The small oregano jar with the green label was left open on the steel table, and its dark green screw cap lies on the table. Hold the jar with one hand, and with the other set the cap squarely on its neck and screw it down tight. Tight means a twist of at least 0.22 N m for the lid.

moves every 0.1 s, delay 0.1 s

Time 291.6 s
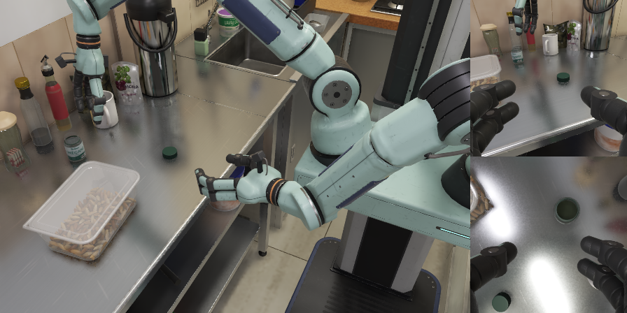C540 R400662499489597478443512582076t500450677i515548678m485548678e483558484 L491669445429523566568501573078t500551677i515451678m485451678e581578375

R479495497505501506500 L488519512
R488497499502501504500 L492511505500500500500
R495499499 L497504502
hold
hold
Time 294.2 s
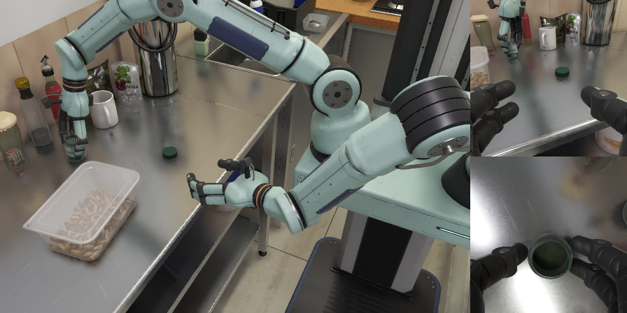C540 R384688494480597486444500583048t500464677i515535678m485535678e470575479 L485678451430524568570500572078t500551677i515451678m485451678e574587379

Rt500501500i500495500m500495500
Rt500505498i500497499m500497499
Rt500515495i500490497m500490497
Rt500524492i500484495m500484495
Rt500525491i500482494m500481494
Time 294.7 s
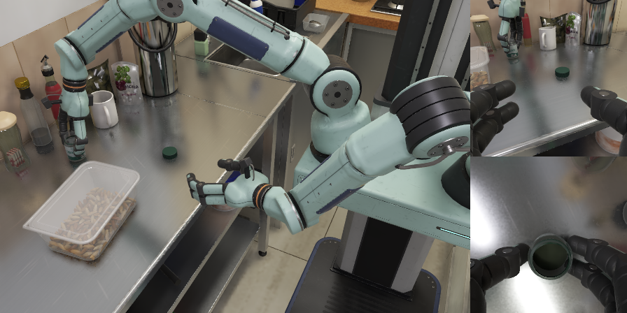C540 R384688494480597486444500583041t500468676i515531678m485531678e470575479 L485678451430524568570500572078t500551677i515451678m485451678e574587379

R500499500t500525491i500481494
Rm500480494
Ri500481495
hold
hold
R504494499
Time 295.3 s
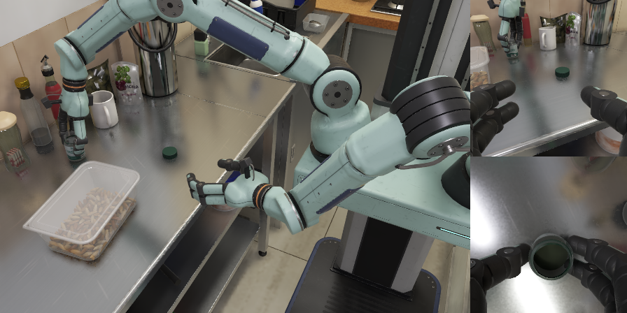C540 R384688494480597486444500583039t500469676i515530677m485531678e470575479 L485678451430524568570500572078t500551677i515451678m485451678e574587379

R510488497
R520483495
R529482493
R538486491
R544491489
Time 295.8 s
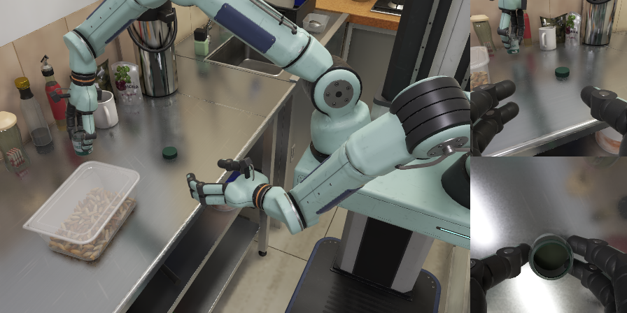C540 R393681491480597486444500583039t500469676i515530678m485531678e476565478 L485678451430524568570500572078t500551677i515451678m485451678e574587379

R547496489
R547499489
R547500488
R547500489
R547500489
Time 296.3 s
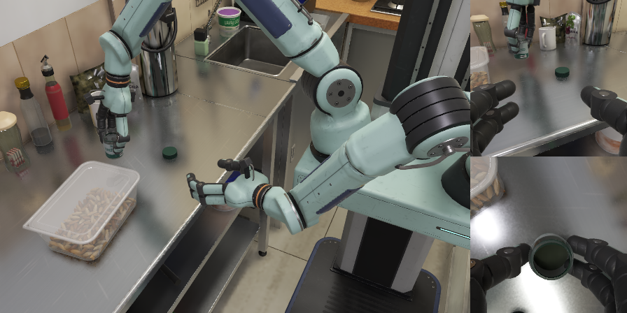C540 R415680486479597486444500583039t500469676i515530678m485531678e491550479 L485678451430524568570500572078t500551677i515451678m485451678e574587379

R547500489
R547500488
R547501488
R547503489
R545506489
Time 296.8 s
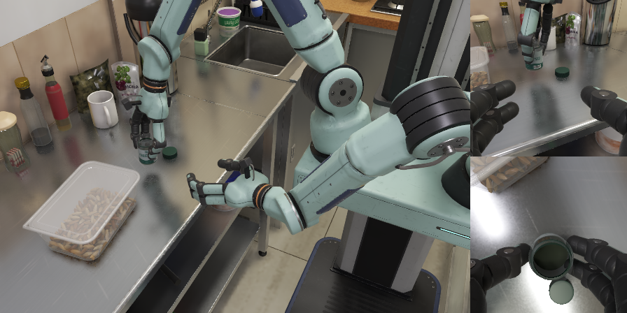C540 R443680480479597486444500583039t500469676i515530678m485531678e505540482 L485678451430524568570500572078t500551677i515451678m485451678e574587379

R537510491
R527513493500500500500
R518514496
R512512498
R508509499500500499500
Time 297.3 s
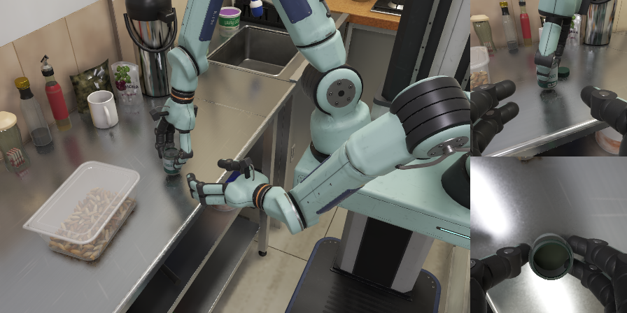C540 R457685476479597487444500583039t500469676i515530678m485531678e509537484 L485678451430524568570500572078t500551677i515451678m485451678e574587379

R505506499
hold
hold
hold
Rt500518494i500486496m500485496
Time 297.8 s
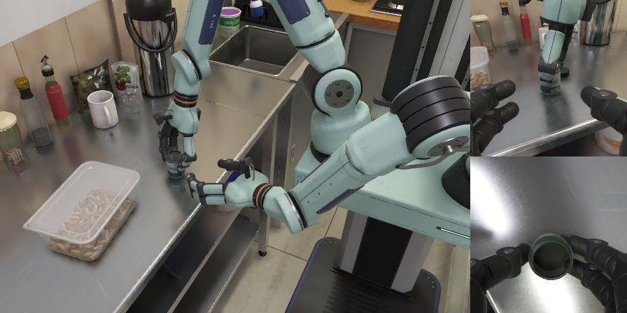C540 R460688476480597487444500583039t500469676i515530678m485531678e508538485 L485678451430524568570500572078t500551677i515451678m485451678e574587379

Rt500506499i500495499m500495499
Rt500499500i500501500m500501500
hold
Ri500501500m500501500
Rt500500499i500501500m500501500
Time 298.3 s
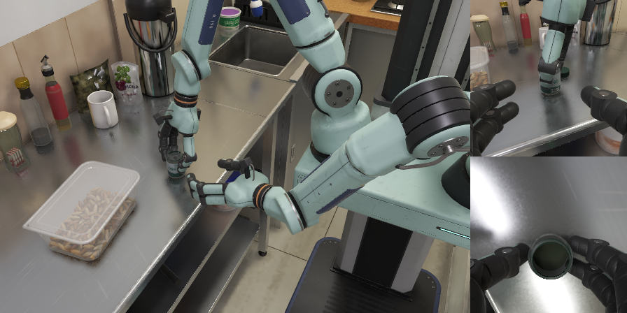C540 R460688476480597487444500583043t500467676i515532678m485533678e508538485 L485678451430524568570500572078t500551677i515451678m485451678e574587379

Rt500498500i500503500m500503500
Rt500493500i500507500m500507500
Rt500489500i500509500m500509500
Rt500492500i500507500m500506500
Ri500503500
R500500500
